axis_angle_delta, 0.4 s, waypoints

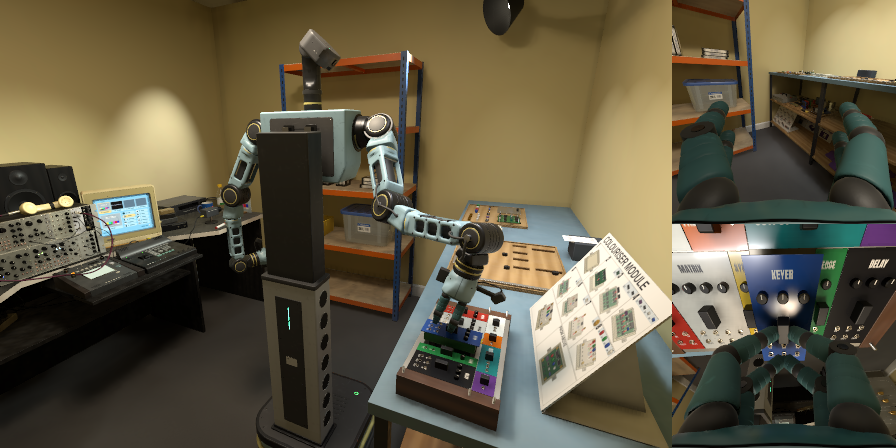R -272 -518 953, -1 26 -97, -100 7 3, 5, tips 19 -11 130, 19 10 130, -19 5 130, -19 -5 130. L 204 260 848, 83 -54 10, -55 -84 4, 112, tips 19 66 131, 19 -66 131, -19 -66 131, -19 66 131. Base. Camera -1008 -603 1401, 86 43 -28, 44 -90 -2

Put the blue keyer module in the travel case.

right position: -0.2 -0.1 -0.4; gripper: 0.0; thumb: 0.0 1.9 -0.9; index: 0.2 -3.1 -2.1; middle: 0.0 -3.1 -2.3; ring: 0.0 3.1 -2.2
left position: 0.0 0.0 0.0; rotation: -0.03 -0.95 -0.31 0.4
base: 0.0 0.0 0.0
